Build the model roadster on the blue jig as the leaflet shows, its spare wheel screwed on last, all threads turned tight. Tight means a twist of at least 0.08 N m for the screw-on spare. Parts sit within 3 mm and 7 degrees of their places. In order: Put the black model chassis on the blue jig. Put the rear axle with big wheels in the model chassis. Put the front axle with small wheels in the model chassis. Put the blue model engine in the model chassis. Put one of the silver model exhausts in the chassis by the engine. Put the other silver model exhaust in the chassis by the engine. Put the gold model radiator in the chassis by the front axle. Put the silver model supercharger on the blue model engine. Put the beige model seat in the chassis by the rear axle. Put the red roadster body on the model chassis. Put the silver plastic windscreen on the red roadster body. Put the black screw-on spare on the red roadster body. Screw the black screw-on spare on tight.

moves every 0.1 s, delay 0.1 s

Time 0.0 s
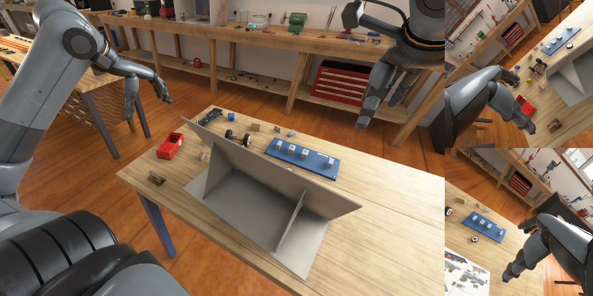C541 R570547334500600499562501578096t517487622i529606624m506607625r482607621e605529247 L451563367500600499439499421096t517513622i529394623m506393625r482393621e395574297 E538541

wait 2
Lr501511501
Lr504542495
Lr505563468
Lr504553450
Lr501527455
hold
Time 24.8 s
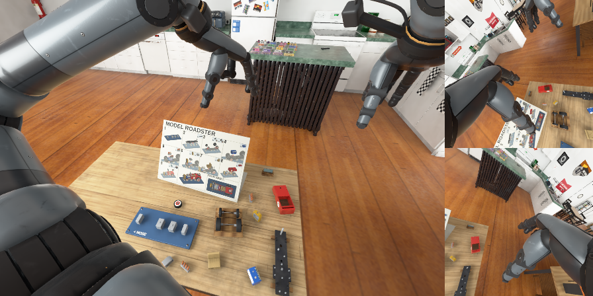C541 R570546334500600499562501579096t517487622i529606623m506607625r482607621e605528247 L504546350501600499415501447096t517513622i529394623m506393625r487460567e405539315 E538541

hold
hold
L500515498500505500500t500496501i500503501m500504500
L499531496500510500500t500491502i499509501m500509500
L499542495500514500500t500489501i499511501m500512500
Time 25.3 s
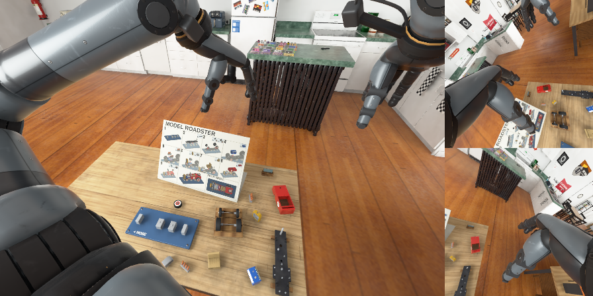C541 R570546334500600499562501579096t517487622i529606623m506607625r482607621e605528247 L504551349501600499413500451096t517511622i529396624m506395625r487460567e404541315 E538541

L499548495500516500500i499512500m500512500
L499551494500516500500t500495500i500504500m500505500
L499550494501516500500t500494500i500504500m500505500e492520491
L501550493501516500500t500490501i500504500m500504500r500500499e493513490
L503550492500515500500t500497500i500502500m500502500r500500499
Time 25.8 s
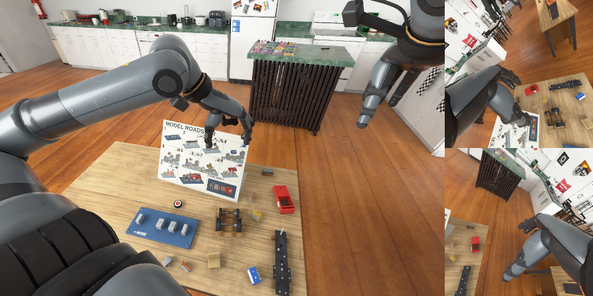C541 R570546334500600499562501579096t517487622i529606623m506607625r482607621e605528247 L504578346501600500402501480074t517499623i528408625m506408625r487460567e400554311 E538541

L507549491500514500500t500492500i500504500m500504500
L510548491500512500500t500502500i500499500m500500501r500500501
L514547490500511500500m500499500r500500501
L518544488500509499500m500499500
L519537488500506499500
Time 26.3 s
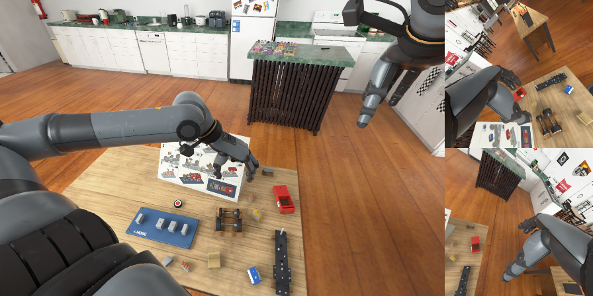C541 R570546334500600499562501579096t517487622i529606623m506607625r482607621e605528247 L509605340501600499400501504069t517495624i527410625m506410625r487460567e401554312 E538541

L517530490500504500500e516487518
L518527492501503500500e511527516
Re500501500 L524530489500503499500e512557514
L529535486500503499500e518562513
L532536485
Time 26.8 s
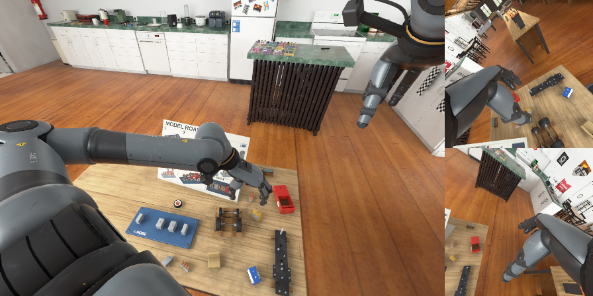C541 R571546334500600499562501578096t517487622i529606623m506607625r482607621e605528247 L519621335501600499401501511070t517496624i528410625m506410625r487460567e408560321 E538541

L533536484500502500500
L533536483500502500500
L532536483500502500500
L531536484500502499500
L531536486501502499500
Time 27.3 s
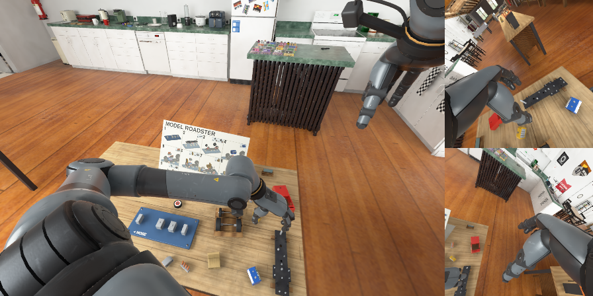C541 R570547334500600499562501578096t517487622i529606623m506607625r482607621e605528247 L538643325500600499401501516070t517496624i528410625m506410625r487460567e424587325 E538541

L529537486
L526537487500501500500
L520538491
L513538494500500499500
L506535497
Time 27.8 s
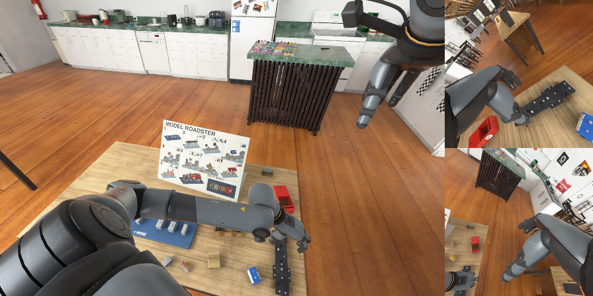C541 R570547334500600499562501579096t517487622i529606623m506607625r482607621e605528247 L553664319500600499402501519070t517496624i528410625m506410625r487460567e440603322 E538541

L502530499
L500517500
L500505500
hold
hold
hold
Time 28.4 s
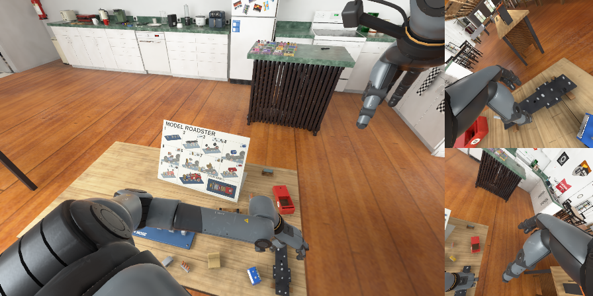C541 R570547334500600499562501579096t517487622i529606623m506607625r482607621e605529247 L554674318501600499402501519070t517496624i528410625m506410625r487460567e443608318 E538541

L497511500500500502500t500499500i500503500m500503500
L496522500500500503500t500497500i500505500m500505500
L498525500500500502500m500505500
L500521499t500497500i500505500m500505500
L500512500t500497500i500505500m500505500
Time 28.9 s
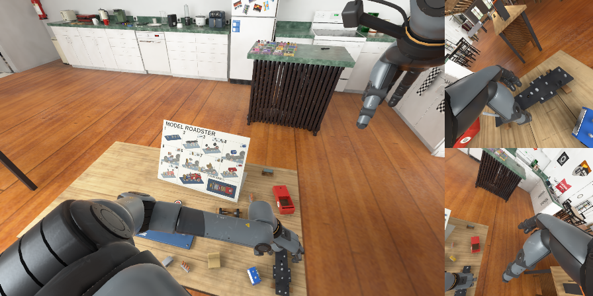C541 R570547334500600499562501579096t517487622i529606623m506607625r482607621e605528247 L553683318498600499402498519063t517494624i527414625m506415625r487460567e445609317 E538541

Lt500497500i500505500m500505500
Lt500497500i500505500m500505500
Lt500497500i500505500m500505500
Lt500496500i500505500m500505500
Li500505500m500505500
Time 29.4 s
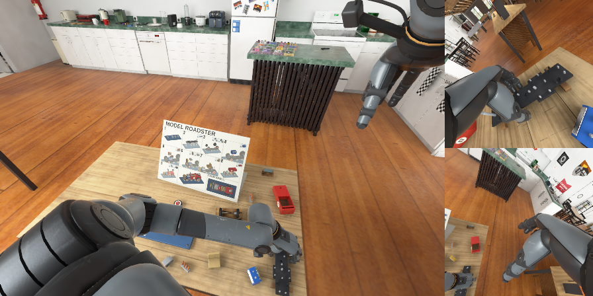C541 R570547334500600499562501579096t517487622i529606623m506607625r482607621e605529247 L553685318498600499402498519051t517490624i526422625m506422625r487460567e446610316 E538541

Lt500496500i500505500m500505500
Lt500496500i500505500m500506500
Lt500496500i500505500m500506500
Lt500495500i500505500m500506500
Lt499500500i500505500m500500499
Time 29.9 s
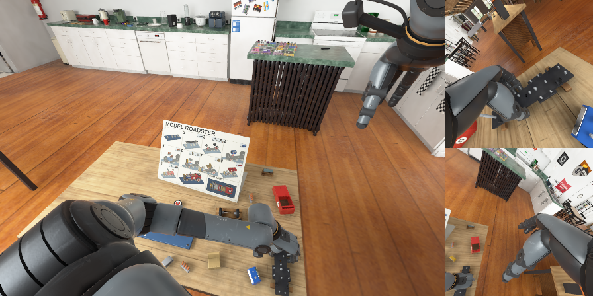C541 R570547334500600499562501579096t517487622i529606623m506607625r482607621e605529247 L553685318498600499402498519040t517486624i526429625m506430625r487460567e446610316 E538541

Lt500492499i500503499m500504498r500500499
Lt501477495i499509497m500510496r500500497
Lt503464490i499515495m500516494
R499502499 L499497500t504461488i499518495m500518493r500500497
R493513498500497500500 L497483500500501500500t504462488i498520495m500520493r500500497
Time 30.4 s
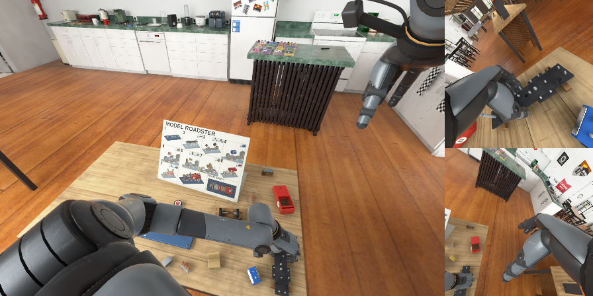C541 R570547334500600499562501579096t517487622i529606623m506607625r482607621e605528247 L553685318498600499402498519036t517483623i526430624m506430624r487460564e446610316 E538541

R487526497500495500500 L493470501500503500500i498520494r500500497
R481536495500493500500 L480468505500508500500r500500497
R478542494500492500500 L467474509500514500500r500500497
R477544495500491500500 L459485511499517500500
R477543495500491500500 L455494512499518501500r500499497
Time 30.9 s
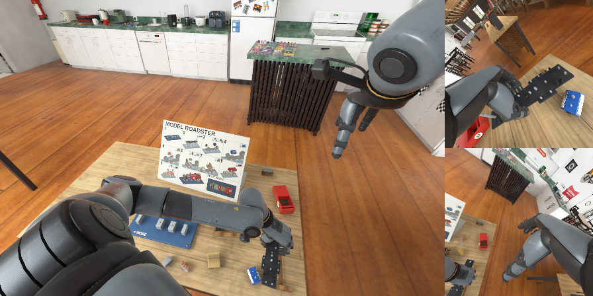C541 R562564332500600499552501585096t517487622i529606623m506607625r482607621e608535247 L542671321499600500406499534035t517483624i526431625m506431625r487460560e437600323 E538541

R477544494500491501500 L454498513500519501500
R478544494500491501500 L455498512500519500500
R478544494500492500500e501523502 L455499512499519500500r500499499
R478544494500492500500e498523505 L454500512499519501500
R477544494500491500500e498522504 L454499513499519501500
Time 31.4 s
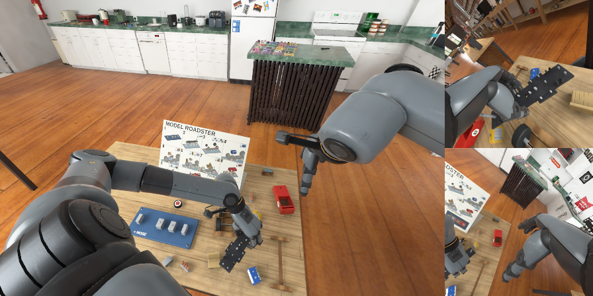C541 R549588329500600499537501593096t517487622i529606623m506607625r482607621e609546248 L517670327499600500424499565035t517483624i526431625m506431625r487458557e425583328 E538541

R478543495500491500500e497520504 L454499513499519501500
R478543494500491501500e497521503 L454499512500518501500
R478543494500491501500e496522503 L454499512500518500500
R477544494501491500500 L454499512499519500500
R477544494501492500500 L455499512499519501500
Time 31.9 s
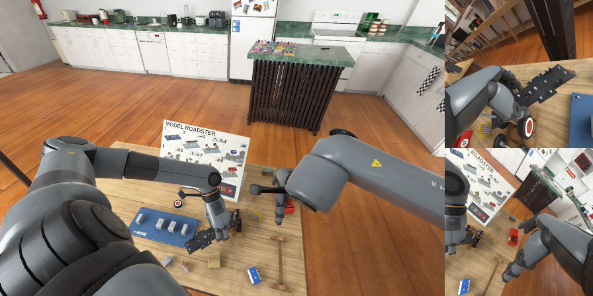C541 R536613326499600499520501598096t517487622i529606623m506607625r482607621e606559250 L492669334499600500451500587035t517483624i526431625m506431625r487458557e418573327 E538541

R478544494500492500500 L454499512500519501500
R478544495500491500500 L455499512500519501500
R478543494500491500500 L455499512500519501500
R479542494500492501500e488524503 L455499512500518501500
R482536495501493501500e489522502 L455498512500518501500
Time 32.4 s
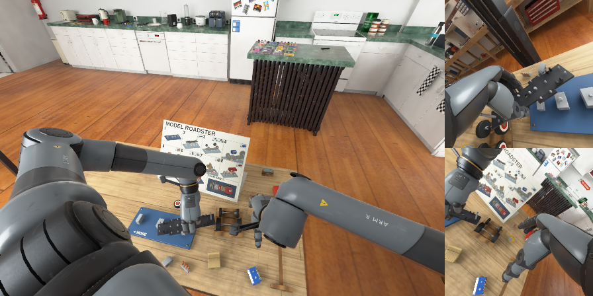C541 R524637322500600499504501600096t517487622i529606623m506607625r482607621e601570254 L467669340499600500485500599035t517483624i526431625m506431625r487458557e414566325 E538541

R486527496501495500500e491515502 L455498511500519501500
R492514497500497500500 L455499512500519501500
R498505499 L458501511499517500500
L470511507500512500500
L485520503500506501500t505462487r500499499
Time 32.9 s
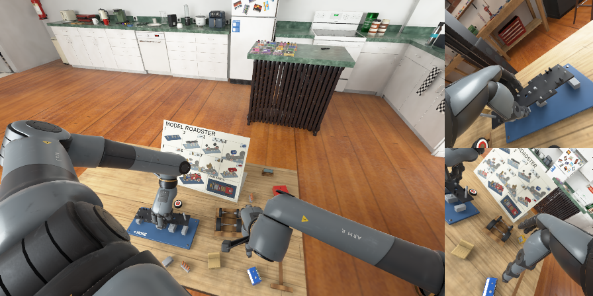C541 R519648321499600499497501600096t517487622i529606623m506607625r482607621e597577255 L443669347499600499518501598035t517483624i526431625m506431625r487458557e411561323 E538541

L496516501500503501500
hold
hold
R500499499
L500499500
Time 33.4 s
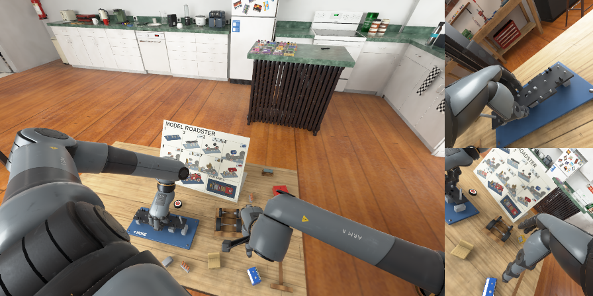C541 R519647321499600499497501600096t517487622i529606623m506607625r482607621e597577254 L441675347498600499522501597035t517483623i526431625m506431625r486457556e411565323 E538541

hold
hold
hold
L501503497500501500500
L502506494499503500500
L502504495
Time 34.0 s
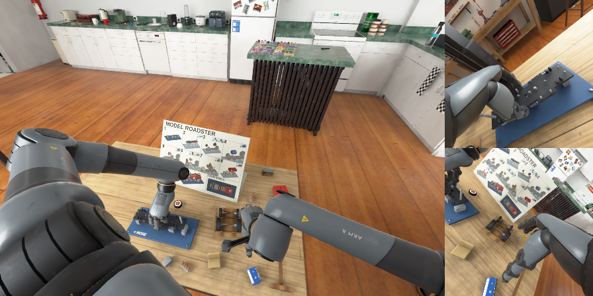C541 R519647321499600499497501600096t517487622i529606623m506607625r482607621e597577254 L441675347498600499523501597035t517483623i526431625m506431625r486457556e411566323 E538541

hold
L500502500
L500505500
L500506500
L500505500
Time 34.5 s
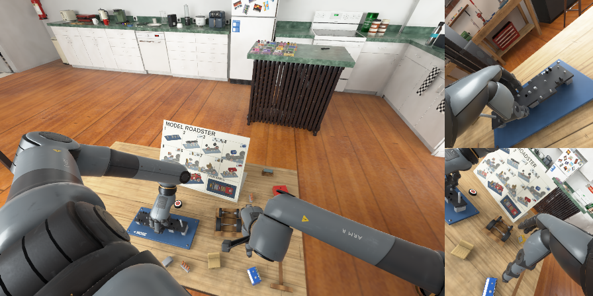C541 R519647321499600499497501600096t517487622i529606623m506607625r482607621e597577255 L442678346498600498525502597035t517483623i526431625m506431625r486457556e412568323 E538541

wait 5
L500501500t502480496i499510497m500510496
Lt501500500i500501500m500501500
Lt500501500i500499500m500499500
Lt500501500i500498500m500498500
Lt500501500i500498500m500498500
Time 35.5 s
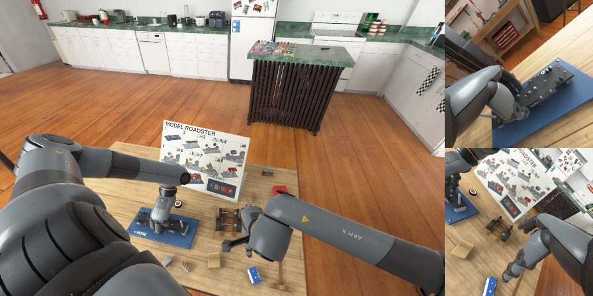C541 R519647321499600499497501600096t517487622i529606623m506607625r482607621e597577255 L442679346498600499525502597038t518485623i526430625m506430625r486457556e412569323 E538541

Lt500502500i500498500m500498500
Lt500506500i501491500m500490500r500502504
Lt500505500i501491500r500503506
Lt500501500r500502507
Lr500501506
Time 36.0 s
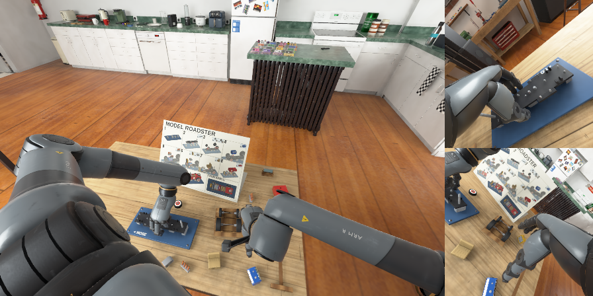C541 R519647321499600499497501600096t517487622i529606623m506607625r482607621e597577255 L442679346498600499525502597049t517489624i526424625m506423625r487458558e412569323 E538541

Lr500500505
Lt499498500
hold
hold
R494506492500492500500 L501484499t500505500i501494500m500495500
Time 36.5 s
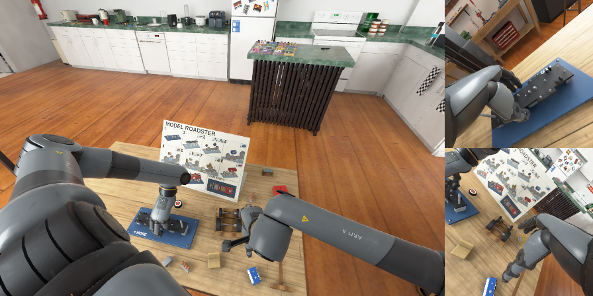C541 R519647321499600499497501600096t517487622i529606623m506607625r482607621e597577255 L442679346498600499525502597052t517488624i527419625m506419625r487460566e412569323 E538541

R488512485500485500500 L503469499500498500500t500511500i501489500m500489500
R486515482500482500500 L509465500500492500500t500516500i501484500m500484500
R486515481500481500500 L516469499500487500500t500518499i501486500m500482499
R486515482500481500500 L522479500500483500500t500516498i501488499m500484499
R485516483500482501500 L524489500500482500500
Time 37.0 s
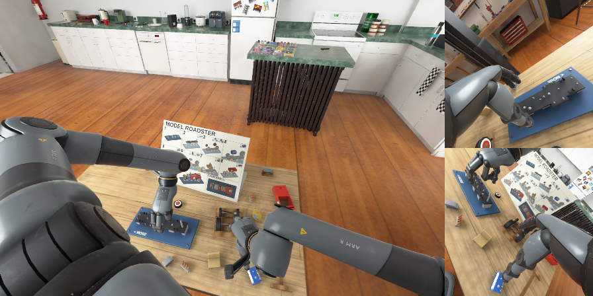C541 R512654313500600499468501595096t517487622i529606623m506607625r482607621e598577254 L447664346498600499511501599089t516506623i528401625m506400625r487460566e410559323 E538541

R485516483500481501500 L524495501500481499500i501494499
R485515482500481500500 L523497501500481499500
R486514483500483500500e495500505 L523499500500482499500
R488513484500485500500 L524499499500482499500
R493508491500491501500 L524498499500481500500
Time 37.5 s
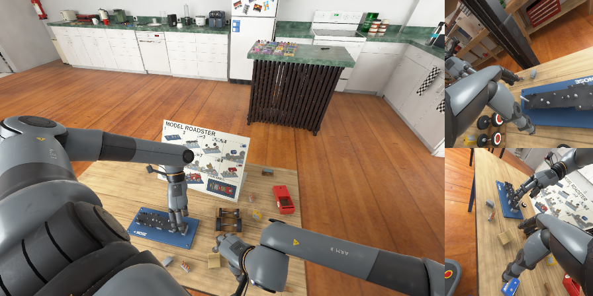C541 R505662303500600499438500578096t517487622i529606623m506607625r482607621e596576256 L460662346499600499475501597096t516513622i529395624m506393624r487460566e411558323 E538541

R498502497500497501500 L524499500501481500500
L524499500501482499500
L523499500500482499500
L523499499500482499500
L523499499501482499500e501497501
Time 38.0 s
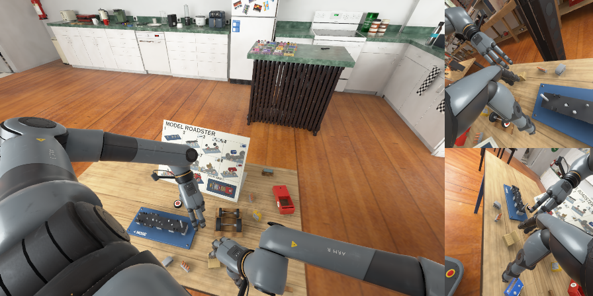C541 R503664302499600499434500575096t517487622i529606623m506607625r482607621e595576257 L473662346499600499443500582096t516513622i529395624m506393624r487460566e410559323 E538541

L523498500501481500500e502495502
L524498500500481500500
L523499499500482500500
L524498499501482499500
L524498500501482499500
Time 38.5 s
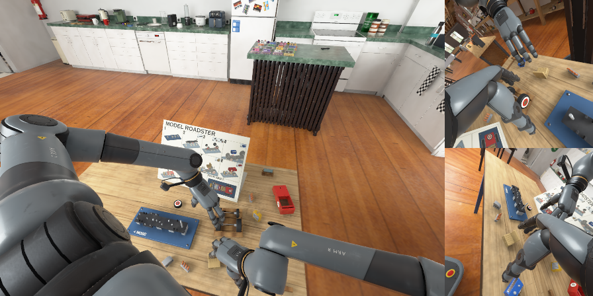C541 R503664302499600499434500575096t517487622i529606623m506607625r482607621e595576257 L486661346499600500418499557096t516513622i529395624m506393624r487460566e411558324 E538541

L523499500500482500500
L523499500500481500500
L524499499501481500500
L524498499501481499500
L523500499500482499500
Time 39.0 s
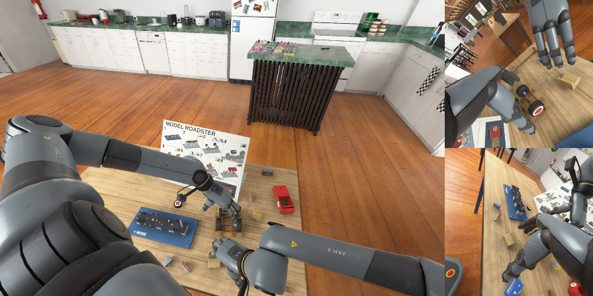C541 R503664302499600499434500575096t517487622i529606623m506607625r482607621e595576257 L499660346498600501403498524096t516513622i529395624m506393624r487460566e412559325 E538541

L518508499500486500500
L512516499500491500500
L505513500500495499500
hold
L500500501501500500500
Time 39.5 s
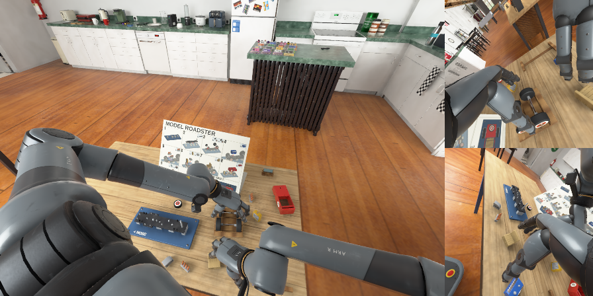C541 R503664302499600499434500575096t517487622i529606623m506607625r482607621e595576257 L507665345499600500400499505096t516513622i529395624m506393624r487460566e413567324 E538541

hold
hold
hold
hold
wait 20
L499514499
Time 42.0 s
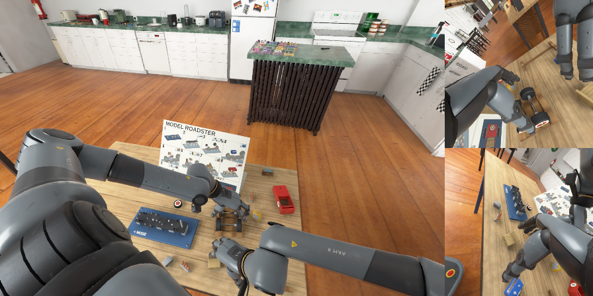C541 R503664302499600499434500575096t517487622i529606623m506607625r482607621e595576257 L507665346499600501400499505096t516513622i529395624m506393624r487460566e413567325 E538541

L499527499
L499527499
L500520500
L500511500
L500503500
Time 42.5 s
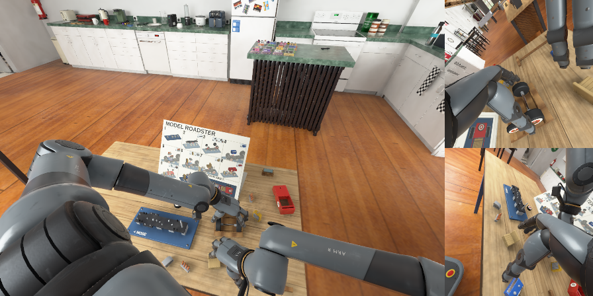C541 R503664302499600499434500575096t517487622i529606623m506607625r482607621e595576257 L506676345499600500400499505096t516513622i529395624m506393624r487460566e415574324 E538541

hold
hold
hold
Lt500494501i500501500m500502500
Lt500489502i500505501m500506500
Lt500491502i500501500
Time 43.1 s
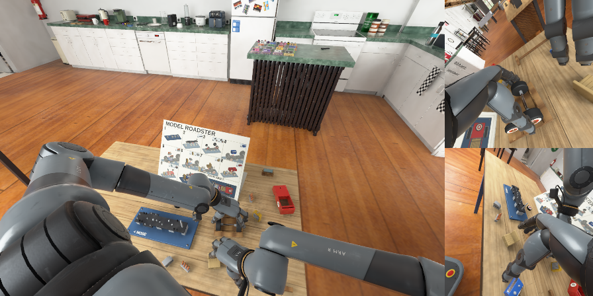C541 R503664302499600499434500575096t517487622i529606623m506607625r482607621e595576257 L506676345499600501400499505096t517512622i529396624m506393624r487460566e415575324 E538541

Lt500496502i500499500m500506501
Lt501490503i500501501m500502501
L500500500t501482503i500505501m500505501r500500498
Lt501475503i499509503m500509501r500500497
Li499511503m500511501
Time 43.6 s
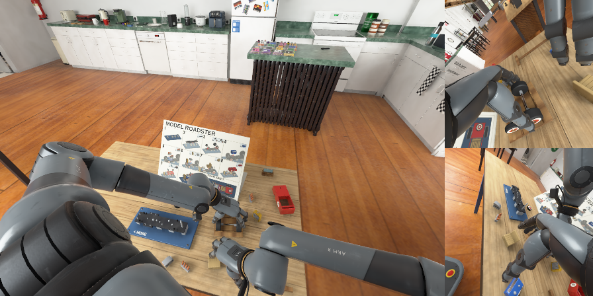C541 R503664302499600499434500575096t517487622i529606623m506607625r482607621e595576257 L506676346499600501400499505096t516509623i529396624m506396625r487460566e415575324 E538541

Lm500512501r500500497
Lr500500497
hold
L500500500r500500497
L500489500
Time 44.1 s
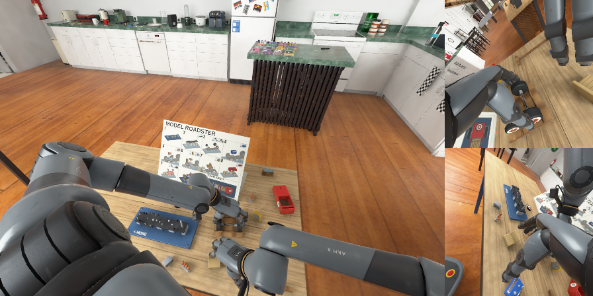C541 R503664302499600499434500575096t517487622i529606623m506607625r482607621e595576257 L506676345499600501400499505095t516507623i529396624m506396625r487460561e415575324 E538541

L500474500
L500462500i499512503r500499498
L498457499500502500500
L493458499500507500500
L487461499500513501500r500499498
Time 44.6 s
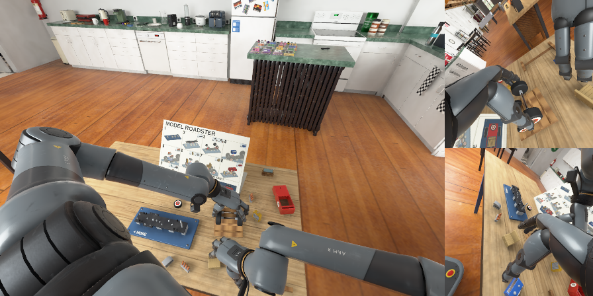C541 R503664302499600499434500575096t517487622i529606623m506607625r482607621e595576257 L506661346499600501400499506095t516507623i529396624m506396625r487459558e412563324 E538541

L483469500499516501500
L482479499499518501500
L482487499499519500500
L481491499499519500500
L481495499499520500500
